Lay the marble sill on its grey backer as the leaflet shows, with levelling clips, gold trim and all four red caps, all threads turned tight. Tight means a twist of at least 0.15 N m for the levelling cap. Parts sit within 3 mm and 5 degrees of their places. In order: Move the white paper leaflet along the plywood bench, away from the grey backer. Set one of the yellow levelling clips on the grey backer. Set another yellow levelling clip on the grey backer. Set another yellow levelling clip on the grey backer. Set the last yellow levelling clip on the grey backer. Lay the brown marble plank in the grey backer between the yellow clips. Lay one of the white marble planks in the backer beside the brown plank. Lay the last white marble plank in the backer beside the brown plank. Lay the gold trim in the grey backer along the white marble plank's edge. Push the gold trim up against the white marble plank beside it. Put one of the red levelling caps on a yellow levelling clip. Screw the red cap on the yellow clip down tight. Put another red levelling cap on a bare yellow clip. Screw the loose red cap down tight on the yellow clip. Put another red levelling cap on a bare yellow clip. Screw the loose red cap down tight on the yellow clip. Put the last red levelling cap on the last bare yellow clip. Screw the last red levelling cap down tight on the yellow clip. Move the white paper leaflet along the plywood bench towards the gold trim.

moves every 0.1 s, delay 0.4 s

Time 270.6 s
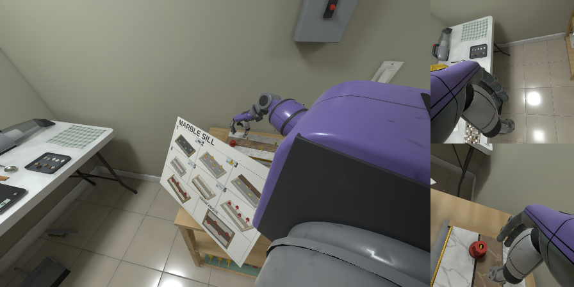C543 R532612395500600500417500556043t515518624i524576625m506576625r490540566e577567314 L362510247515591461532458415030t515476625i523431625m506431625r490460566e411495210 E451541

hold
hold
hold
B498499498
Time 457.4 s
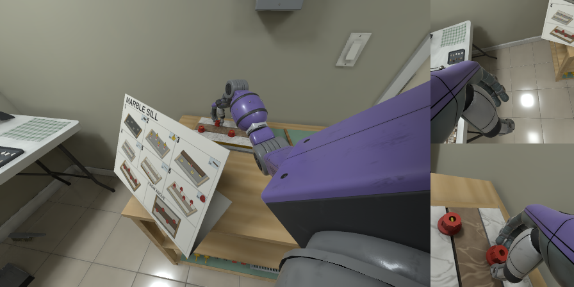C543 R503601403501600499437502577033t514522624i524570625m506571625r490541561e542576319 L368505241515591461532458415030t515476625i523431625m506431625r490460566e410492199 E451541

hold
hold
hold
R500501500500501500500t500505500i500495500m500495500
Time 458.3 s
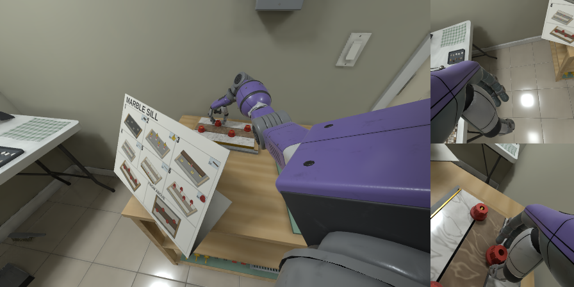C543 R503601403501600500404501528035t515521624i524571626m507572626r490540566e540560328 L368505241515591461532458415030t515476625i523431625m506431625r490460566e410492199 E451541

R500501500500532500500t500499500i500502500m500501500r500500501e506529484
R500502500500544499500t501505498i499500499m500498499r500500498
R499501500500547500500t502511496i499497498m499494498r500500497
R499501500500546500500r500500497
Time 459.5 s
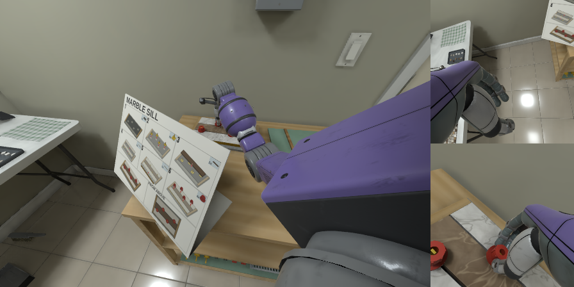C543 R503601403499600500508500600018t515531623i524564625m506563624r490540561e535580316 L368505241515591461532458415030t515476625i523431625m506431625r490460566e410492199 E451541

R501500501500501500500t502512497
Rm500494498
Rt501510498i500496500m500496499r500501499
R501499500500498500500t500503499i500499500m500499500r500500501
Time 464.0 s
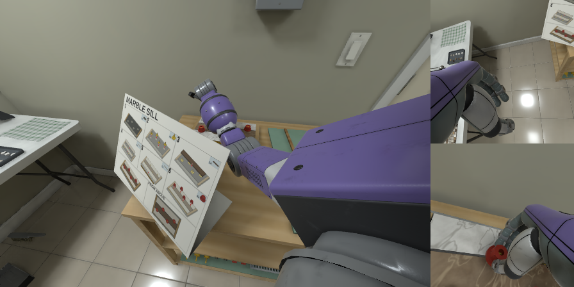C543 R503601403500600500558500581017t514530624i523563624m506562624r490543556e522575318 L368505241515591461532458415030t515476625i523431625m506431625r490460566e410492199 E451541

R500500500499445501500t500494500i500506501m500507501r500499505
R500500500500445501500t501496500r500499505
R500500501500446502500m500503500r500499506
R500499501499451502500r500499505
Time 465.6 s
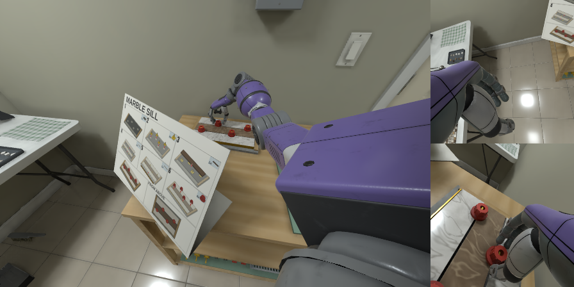C543 R503600403501600500404501528035t515522624i523571626m506572625r490540566e540560328 L368505241515591461532458415030t515476625i523431625m506431625r490460566e410492199 E451541

R500501500500518500500t500503500i500499500m500496500r500500501
R500501500500532500500t500497500i500501500m500497501
R500501500500544500500t500499500i500499500e503532480
R500501500500547500500t501505499i500496499m500498499r500500499
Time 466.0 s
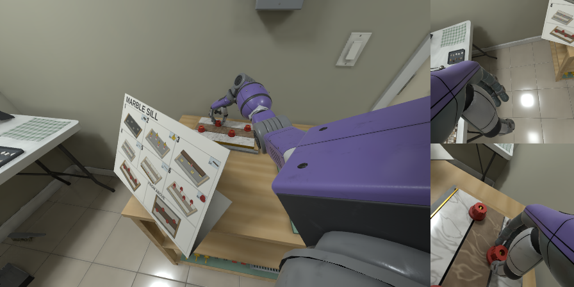C543 R503601403500600500406500535024t515528624i523566625m506568625r490540566e541563327 L368505241515591461532458415030t515476625i523431625m506431625r490460566e410492199 E451541

R500502500500547500500t501512498i499493499m500496498r500500497
R500502500500545500500t501515496i499493498m500494497
R500501500500545500500t502513496i499493498r500500497
R500501500499545499500i499492497m499494498r500500497
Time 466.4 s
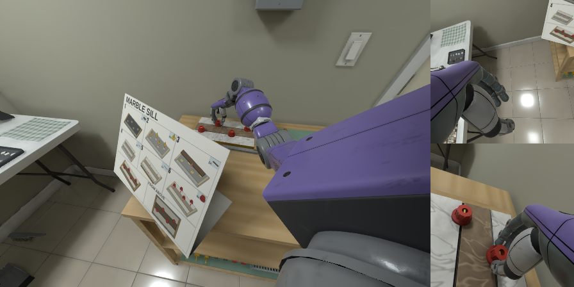C543 R503601403500600500430500571022t515528624i524566625m506564625r490540567e544574321 L368505241515591461532458415030t515476625i523431625m506431625r490460566e410492199 E451541

R500501501499545499500r500500497
R500501501500544499500r500500497
R500500500500541499500t502513496i498492498m500497499r500500497
R500500500500525499500
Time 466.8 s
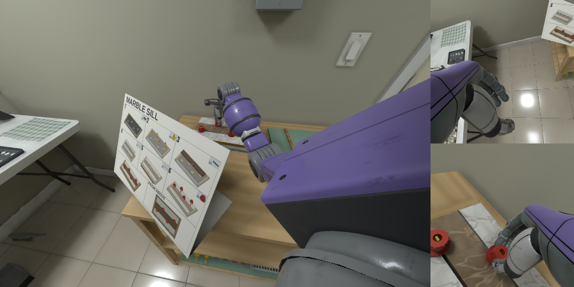C543 R503601403499600500482500598017t514531624i524564625m507563624r490540564e537580316 L368505241515591461532458415030t515476625i523431625m506431625r490460566e410492199 E451541

R501500500500510500500r500501497
hold
hold
R501499500500498499500t502510497i499494498r500501499
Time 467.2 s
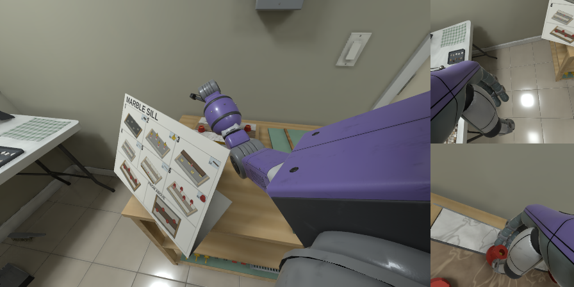C543 R503601403500600500553501585016t514531624i524564625m506561624r490540560e523576317 L368505241515591461532458415030t515476625i523431625m506431625r490460566e410492199 E451541

R500498500501493499500t501503500i500498500m500499500r500500501
R500498501501481500500t500499500i500501500m500501500
R501498501500468500500t499499500m500501500
R501499500499457500500t499499500i500502500m500502500
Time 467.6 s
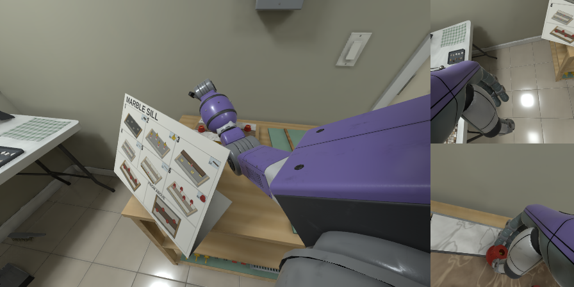C543 R503601402500600500560500580016t515531624i524564625m506562624r490541557e521575318 L368505241515591461532458415030t515476625i523431625m506431625r490460566e410492199 E451541

R500500500499449500500t499498500i500503500m500503500
R500500500500446500500t500495500i500506500m500507500r500499501
R500499500500445501500t500494500i500506500m500507500r500499504
R500499500499445501500r500499506
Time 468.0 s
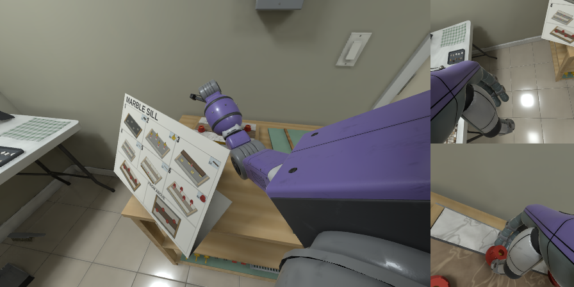C543 R503601403501600500537499593020t515529624i524565625m506563625r490541558e527578317 L368505241515591461532458415030t515476625i523431625m506431625r490460566e410492199 E451541

R500500500499446501500r500500506
R500500501500448501500m501501501
R500499501500452501500r500500502
R500498500500467501500
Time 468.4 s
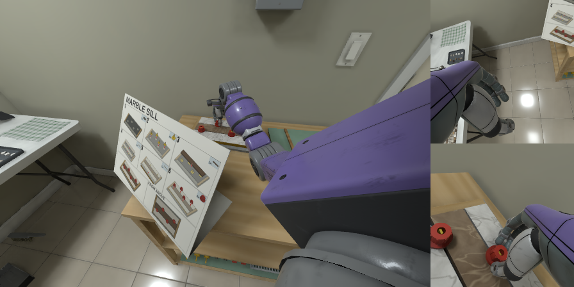C543 R503601402501600500462500592030t515524624i524570625m506569625r490540559e541579317 L368505241515591461532458415030t515476625i523431625m506431625r490460566e410492199 E451541

R501499499500486501500r500500501
hold
R500500500
Rt501501500i500498500m500498500
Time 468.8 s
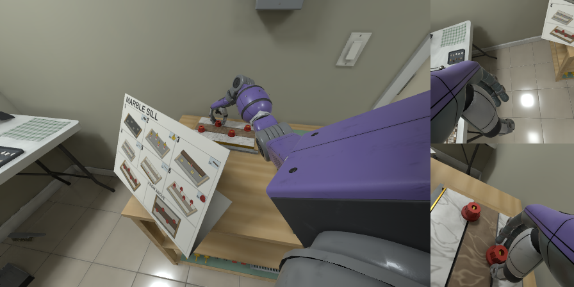C543 R503601403501600500408501540034t514522624i524572625m506572625r490540565e542565326 L368505241515591461532458415030t515476625i523431625m506431625r490460566e410492199 E451541

R500501500500501500500t501506500i500493500m500493500
R500501501500502500500t500508500i500491500m500492500
R500501501499504500500t500505499i499498499m500497499r500500499
R499500500499506500500t500501500i500498500m500497500r501500500
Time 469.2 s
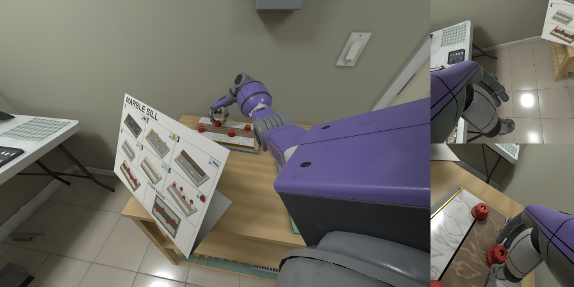C543 R503601403500600501404500528034t514522624i524572625m507572626r490540566e541561328 L368505241515591461532458415030t515476625i523431625m506431625r490460566e410492199 E451541

R499500500500510500500t500503500i500496500m500495500r500500501
R500501500501516500500t500502500i500496500
R501502500500528500500t501500500i500499500m500499499
R500502500500541500500t501505499i499499499m499497498r500500498e504531481
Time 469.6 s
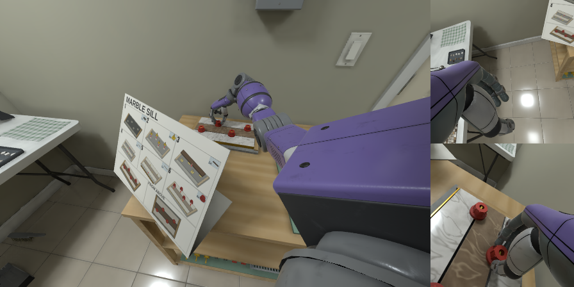C543 R503601403500600500405500532021t515529624i524565625m507565625r490540566e541561328 L368505241515591461532458415030t515476625i523431625m506431625r490460566e410492199 E451541

R500502500500547500500t502511497i499496498m499494497r500500497
R500501500500546500500t501514496i499494498m499493497r500500497
R500501500500546500500m500494498r500500497
R500501500500545500500i499493498m500494498r500500497
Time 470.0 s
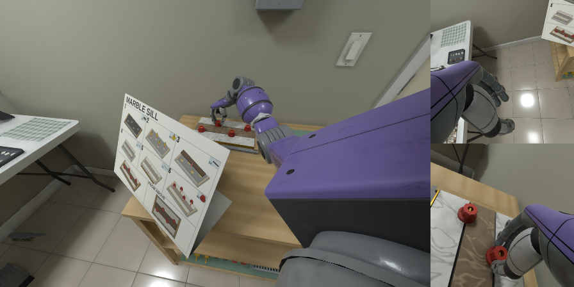C543 R503601403500600500421500561020t515528624i524563625m507563626r490540567e544569324 L368505241515591461532458415030t515476625i523431625m506431625r490460566e410492199 E451541

R500501500500546500500r500500497
R500501501500545499500r500500497
R500501501500545499500r500500497
R500501500500544499500
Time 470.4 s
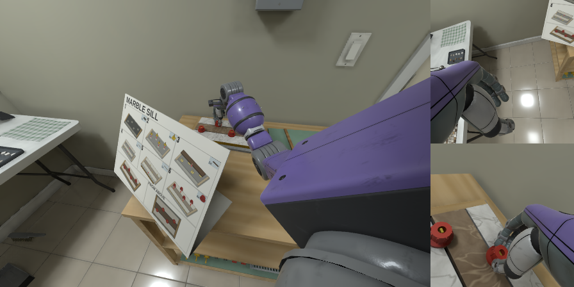C543 R503602403500600500477500597016t515531624i524563625m506562625r490540563e541579317 L368505241515591461532458415030t515476625i523431625m506431625r490460566e410492199 E451541

R500500500500532499500m500495498r500501497
hold
R501500500500503500500
Rr500501499
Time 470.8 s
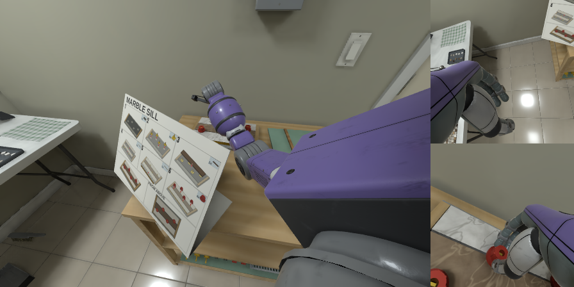C543 R503602403500600500543500590016t514530624i524562625m506561625r490540559e529578317 L368505241515591461532458415030t515476625i523431625m506431625r490460566e410492199 E451541

Rt502511497i499494499
R500499500500498500500t501505499i499497500m500498500
R500498500500496500500t500499500i500501500m500501500r500499501
R500498500500486500500
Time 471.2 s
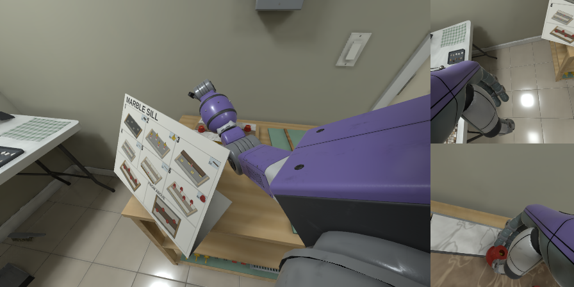C543 R503602403500600500560500580016t514530624i524562625m506561625r490541557e522574318 L368505241515591461532458415030t515476625i523431625m506431625r490460566e410492199 E451541

R500498500500472500500t500498499i500502499m500502499
R501499500500460501500t500498500i500502500m500502500
R500500500500451501500t500496500i500504500m500504500
R500500500500447500500t500494500i500506500m500508500r500499504
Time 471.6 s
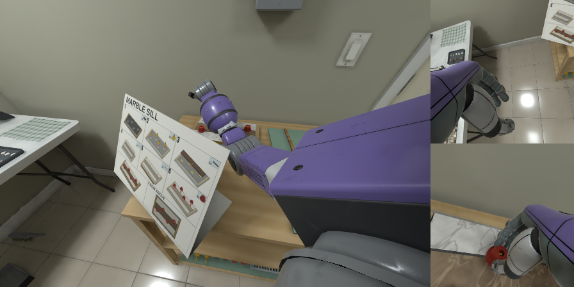C543 R503601403500600500556500583019t515529624i524563625m506562625r490541557e522575318 L368505241515591461532458415030t515476625i523431625m506431625r490460566e410492199 E451541

R500500500500446500500t500495500m500507500r500499506
R500500501500446501500i499504500r500499506
R501500500500446501500r500500505
R501499500500449501500
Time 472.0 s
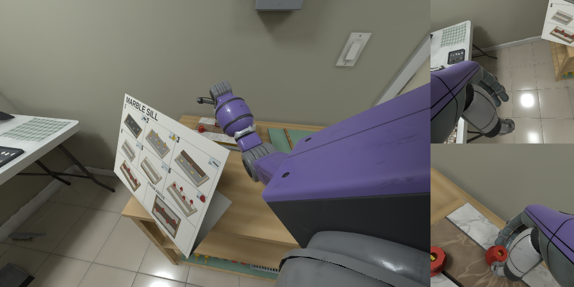C543 R503601403500600500497500600025t514526624i524567625m506566625r490541557e534580316 L368505241515591461532458415030t515476625i523431625m506431625r490460566e410492199 E451541

R500499500499454501500
R500499501499461501500r500500501
R500500500500479501500
R500500500500493500500
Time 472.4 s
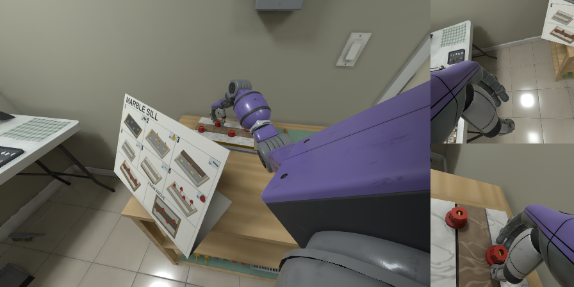C543 R503601403501600501427500568035t514522624i523571625m506572625r490540564e545574320 L368505241515591461532458415030t515476625i523431625m506431625r490460566e410492199 E451541

hold
hold
R500501499500501500500t501503500i500498500m500497500
R500502499501502500500t501508500i500492500m500491500
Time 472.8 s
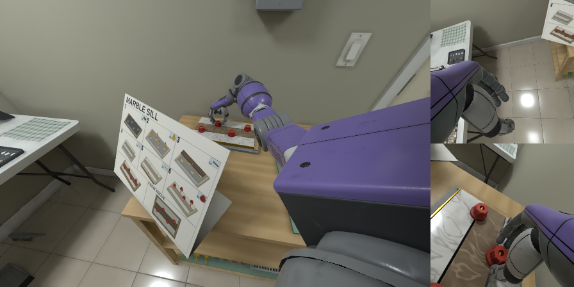C543 R503601403500600500404500529035t514522624i523572625m506572625r490540566e541561328 L368505241515591461532458415030t515476625i523431625m506431625r490460566e410492199 E451541

R500502500501504500500t501511500i500490500m500489500
R500501500500507500500t500500501i500501500m500499500
R500501500500512500500t500504499i500499500m500499499r500500499
R500501500500519500500t501509498i500498499m500497498r500500497
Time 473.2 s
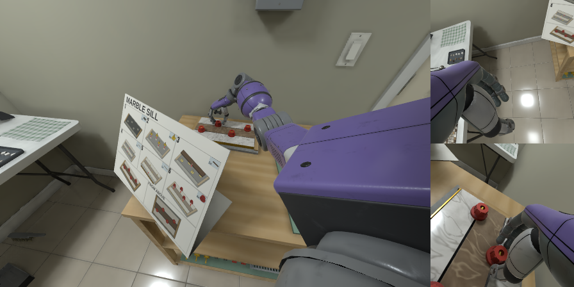C543 R503601403500600500404500529032t515523624i523571625m506570625r490540566e541561328 L368505241515591461532458415030t515476625i523431625m506431625r490460566e410492199 E451541

R500501500500532500500t501514496i499492498m500493497e507528484
R500501500500545500500r500500497
R500501500500553500500m500494499r500500497
R500501500500558501500
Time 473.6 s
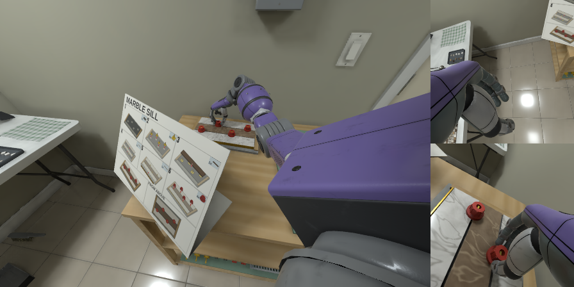C543 R503602403500600501409500542021t515529624i523566625m506565625r490540565e543565326 L368505241515591461532458415030t515476625i523431625m506431625r490460566e410492199 E451541

R500501500500559501500r500500497
R500501500500561500500r500501497
R500501501500560499500
R500501501500556499500
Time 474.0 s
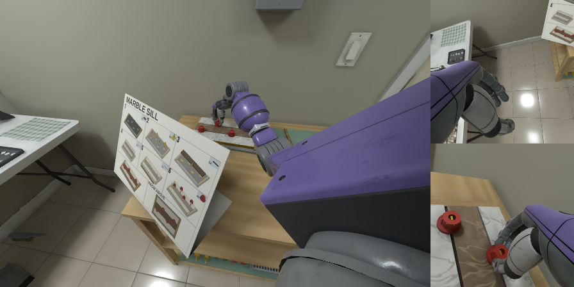C543 R503602403501600500456500590017t515532623i524565625m506563624r490540561e545576319 L368505241515591461532458415030t515476625i523431625m506431625r490460566e410492199 E451541

R500500500500535499500t502512497m499497499r500501498
R500500500500513499500
Rt503510498i500496500
Rt503511497i500496499r500501499
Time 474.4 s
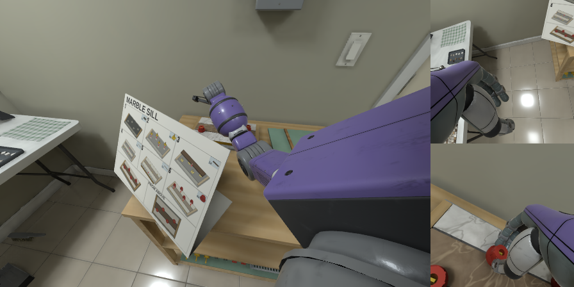C543 R503602403500600501542500591017t515531623i523564625m506562625r490541558e531579317 L368505241515591461532458415030t515476625i523431625m506431625r490460566e410492199 E451541

Rt502508498i499496499
R501499501499498501500t500503499i499499499m500499499
R501498501499494501500t499499500i499500500m500501500r500499501
R500498500499482500500t500499500i500501500m500502500
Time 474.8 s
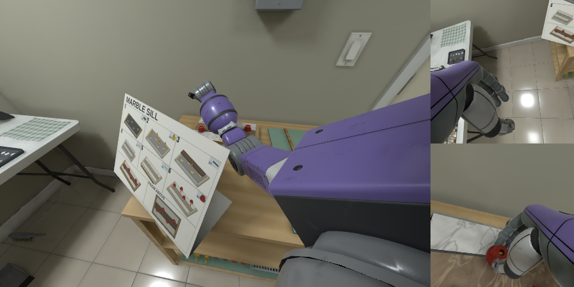C543 R503602403500600501560499580017t515531624i523564625m506562625r490542556e523575318 L368505241515591461532458415030t515476625i523431625m506431625r490460566e410492199 E451541

R500499500500468500500t500499500i500502500m500503500
R500500500500457500500t500498500i500503500m500503500
R500500500500450501500t500494500i500506500m500507500r500500501
R500500500500446501500t500494500m500507500r500499505
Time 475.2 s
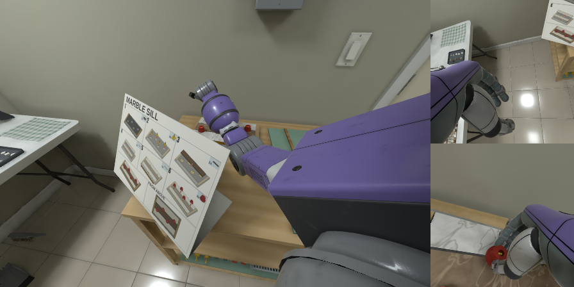C543 R503601403500600500554500584019t515529624i523565625m505562625r490542556e524575318 L368505241515591461532458415030t515476625i523431625m506431625r490460566e410492199 E451541

R500499500500446501500r500499505
R500500500500445501500r500499506
R500500500500447501500r500500505
R500499500500451501500m501501500
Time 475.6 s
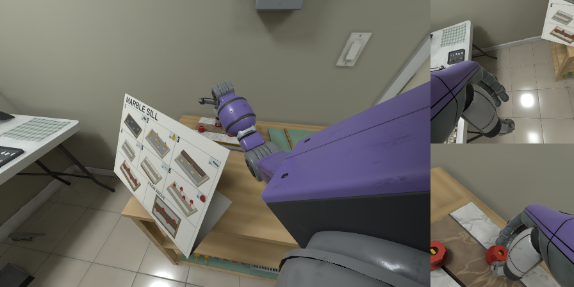C543 R503601403500600500491500600028t515525624i523569625m506568625r490541557e536579317 L368505241515591461532458415030t515476625i523431625m506431625r490460566e410492199 E451541

R500499501500456501500m501500501
R500500500500465501500
R500500499500482501500i500501500
R501500500500495500500
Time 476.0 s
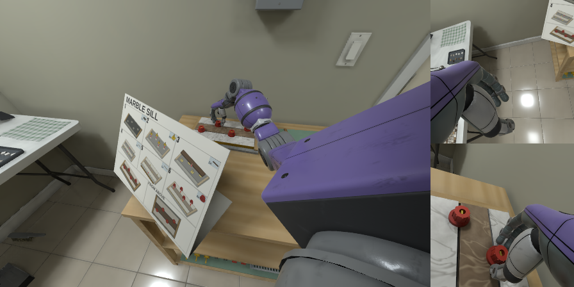C543 R503601402501600500429501570034t515522624i523571625m506571625r490540564e546573321 L368505241515591461532458415030t515476625i523431625m506431625r490460566e410492199 E451541

hold
hold
R500501500500502500500t500504501i500496501m500494500
R500501500500503500500t500510501i500491501m500489500
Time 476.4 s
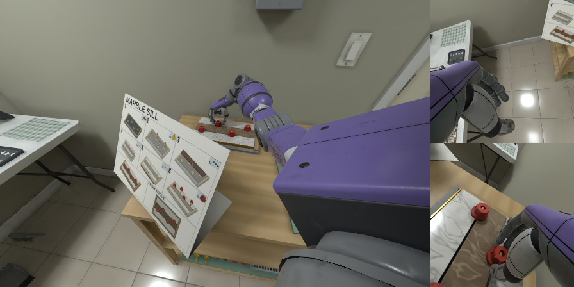C543 R503601402500600500404500529035t515522624i523572625m506572626r490540566e542561328 L368505241515591461532458415030t515476625i523431625m506431625r490460566e410492199 E451541

R500501500500504500500t500511500i500489500m500494500
R500500500500506500500t500506500i500493500m500494500
R500500500500512500500t500502499i500498499m500497499
R500501500500519500500t501507497i500497498m499494497r500500499
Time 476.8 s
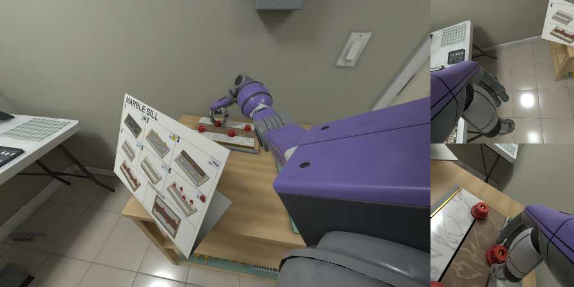C543 R503601403500600500405500530031t515524625i523570626m507568626r490540566e542561328 L368505241515591461532458415030t515476625i523431625m506431625r490460566e410492199 E451541

R500502500500532499500t502514496i499495498m499492497r500500497e507527484
R500501500500544500500t502515496i499494499m499492497
R500501500500547500500t502512497i499495499m500493498r500500497
R500501500500547500500t501513496i499494498m500492497r500500497
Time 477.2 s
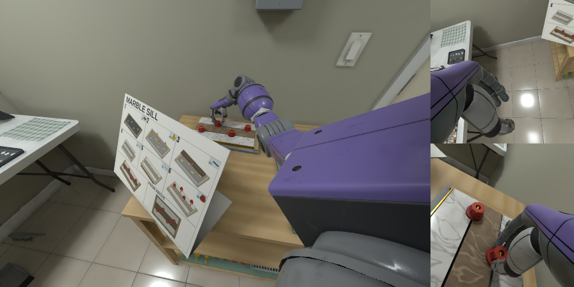C543 R503601403500600500408500539019t514529625i524563626m507564626r490540566e544564326 L368505241515591461532458415030t515476625i523431625m506431625r490460566e410492199 E451541

R500501500500545500500
R500501500500544500500r500500497
R500501500500544500500m500493497
R500501501500545500500r500501497
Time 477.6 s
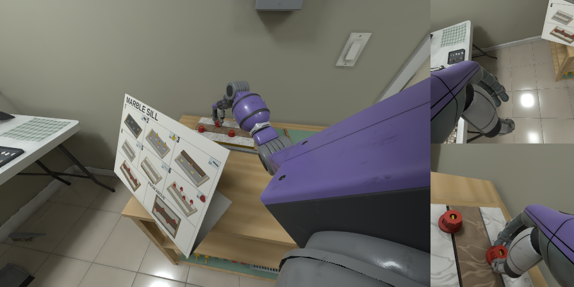C543 R503602403500600500444500583017t515531624i524563626m506563626r490541563e546576319 L368505241515591461532458415030t515476625i523431625m506431625r490460566e410492199 E451541

R500501501500545500500
R500501500500541499500
R500500500500526499500t502513496r500501499
hold
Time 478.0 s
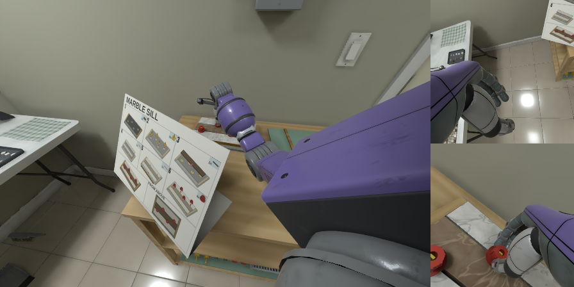C543 R503602403500600500516500599017t515531624i524562625m506562625r490541559e537579317 L368505241515591461532458415030t515476625i523431625m506431625r490460566e410492199 E451541

Rt502511497i499496499m500494498r500501499
R501500500500500500500t502509498i499497499m500495498
Rt501507498i499498499m500496498
R501499500500498500500t500502500i500499500m500499500
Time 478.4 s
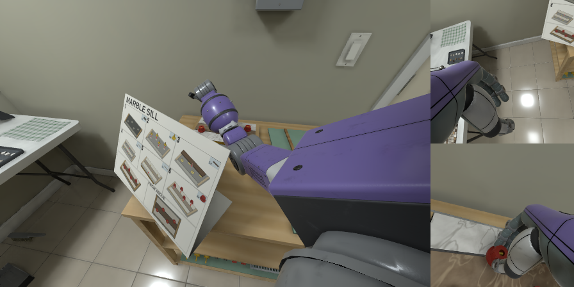C543 R503602403500600500560500580017t514531624i524562625m506562625r490542557e524574319 L368505241515591461532458415030t515476625i523431625m506431625r490460566e410492199 E451541

R500498500500494500500t499500500i501500500m500501500
R500498500500482500500t500499500i500501500m500501500
R500499500500469500500t500499500i500502500m500502500
R501499500500460500500t500498500i499503500m500502500
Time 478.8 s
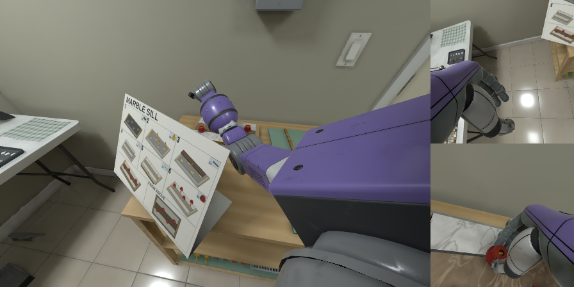C543 R503602403500600500560500580018t515530624i524563625m506563625r490543556e523574319 L368505241515591461532458415030t515476625i523431625m506431625r490460566e410492199 E451541

R500500500500454500500t500495500i500505500m500506500r500499502
R500500501500453501500t500494500i500506500m500507500r500499505
R500499500500453501500i500505500r500497506
R500499500500453501500r500498506
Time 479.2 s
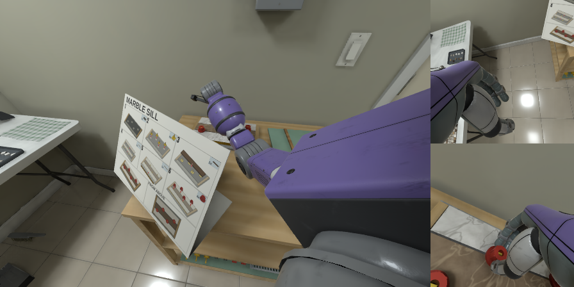C543 R503602403501600500530500595022t515528625i524564625m506565626r490543556e529577318 L368505241515591461532458415030t515476625i523431625m506431625r490460566e410492199 E451541

R500500500500452501500r500499505
R500500500500453501500
R500499501500456501500
R500499501500472501500r500500501
